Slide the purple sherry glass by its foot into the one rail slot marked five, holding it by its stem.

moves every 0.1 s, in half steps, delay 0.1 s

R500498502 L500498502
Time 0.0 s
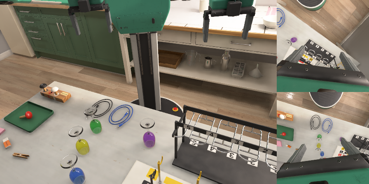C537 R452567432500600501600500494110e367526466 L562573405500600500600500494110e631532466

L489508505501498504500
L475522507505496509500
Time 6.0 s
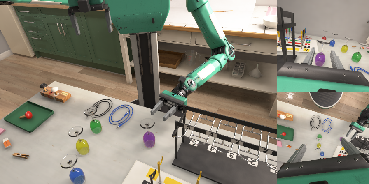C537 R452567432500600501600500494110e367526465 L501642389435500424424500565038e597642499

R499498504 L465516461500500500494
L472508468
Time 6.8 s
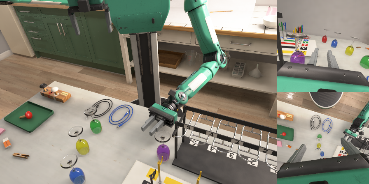C537 R452567433500600501600500494110e367526466 L492645378435501424424501565028e588642491

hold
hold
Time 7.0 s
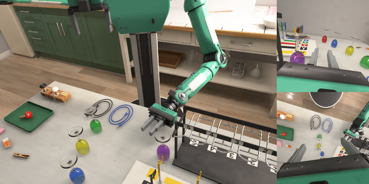C537 R452567433500600501600500494110e367526466 L492645378435501424424501565028e588642491

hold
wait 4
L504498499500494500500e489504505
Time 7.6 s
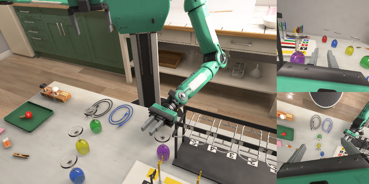C537 R452567433500600501600500494110e367526466 L492645378435501424424501565028e588642491

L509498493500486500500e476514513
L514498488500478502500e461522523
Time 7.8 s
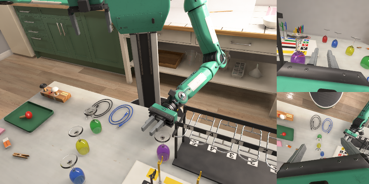C537 R452567432500600501600500494110e367526466 L492645377438501422422501562028e586644493

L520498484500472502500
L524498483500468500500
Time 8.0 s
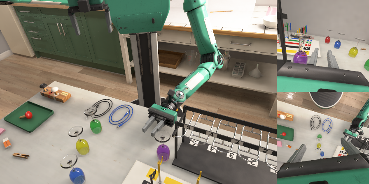C537 R452567433500600501600500494110e367526466 L494645376445500417417500555028e581646496

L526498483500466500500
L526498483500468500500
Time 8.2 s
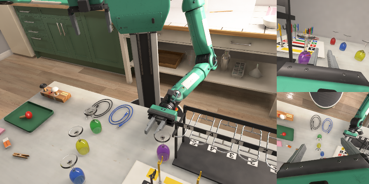C537 R452567433500600501600500494110e367526466 L497645373455500410410500545028e573649500

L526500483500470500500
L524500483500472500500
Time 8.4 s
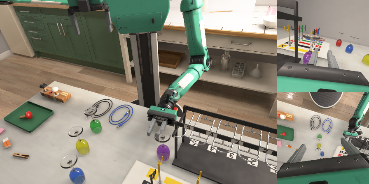C537 R452567433500600501600500494110e367526466 L500645371466500406406500534028e565652503

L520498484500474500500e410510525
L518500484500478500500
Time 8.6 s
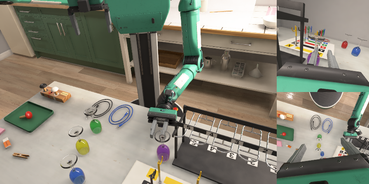C537 R452567433500600501600500494110e367526466 L502645369476500403403500524028e556653506

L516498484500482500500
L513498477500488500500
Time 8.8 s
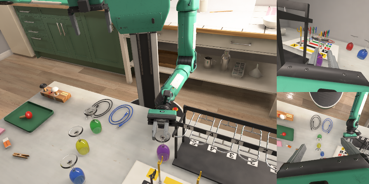C537 R452567433500600501600500494110e367526466 L504646367483500401401500517028e549653507

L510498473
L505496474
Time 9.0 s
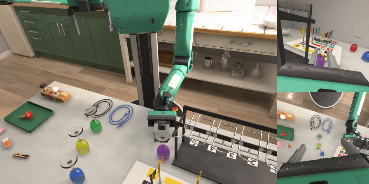C537 R452567433500600501600500494110e367526466 L505646364487500401401500513028e547652505

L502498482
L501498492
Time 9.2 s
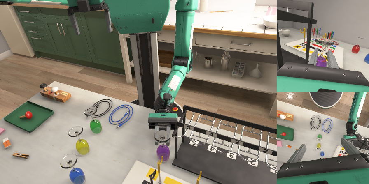C537 R452567432500600501600500494110e367526466 L505646362487500401401500513028e546651503

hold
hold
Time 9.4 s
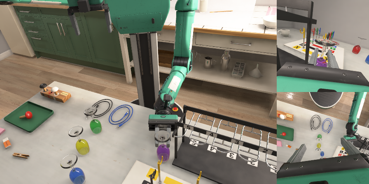C537 R452567433500600501600500494110e367526466 L505646361487500401401500513028e546651503

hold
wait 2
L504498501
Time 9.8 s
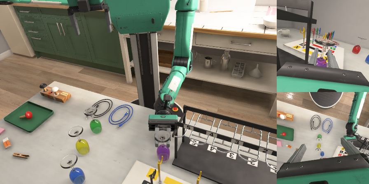C537 R452567433500600501600500494110e367526466 L505646361487500401401500513028e546651503

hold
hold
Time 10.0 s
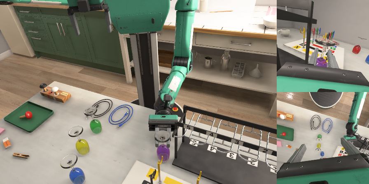C537 R452567433500600501600500494110e367526466 L505646361487500401401500513028e546651502

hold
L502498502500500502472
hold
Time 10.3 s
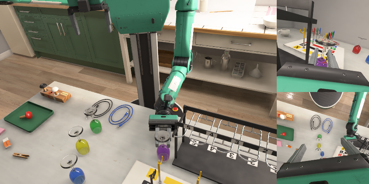C537 R452567433500600501600500494110e367526466 L505646361487500401401500513025e546651503

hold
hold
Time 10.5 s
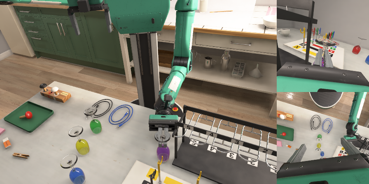C537 R452567433500600501600500494110e367526466 L505646361487500401401499513006e546651503

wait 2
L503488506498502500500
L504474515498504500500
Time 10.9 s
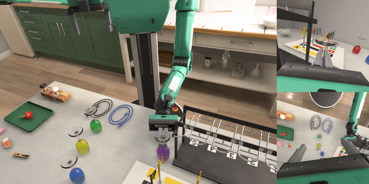C537 R452567433500600501600500494110e367526466 L505645361487500401401500513006e547652503

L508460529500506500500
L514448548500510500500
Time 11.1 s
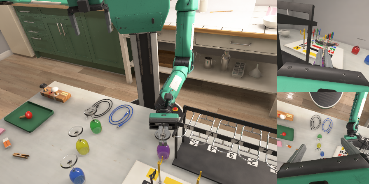C537 R451567432500600501600500494110e367526466 L506642363485500401401500515006e554652503

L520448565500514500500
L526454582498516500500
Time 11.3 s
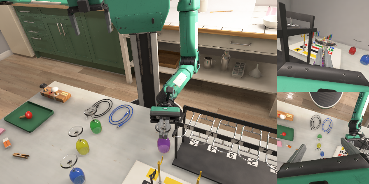C537 R452567433500600501600500494110e367526466 L508637369481500402402500519006e567652504

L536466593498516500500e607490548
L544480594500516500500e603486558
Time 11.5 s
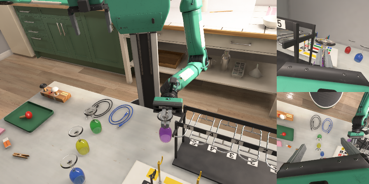C537 R452567433500600501600500494110e367526466 L511632378475500403403500525006e579651509

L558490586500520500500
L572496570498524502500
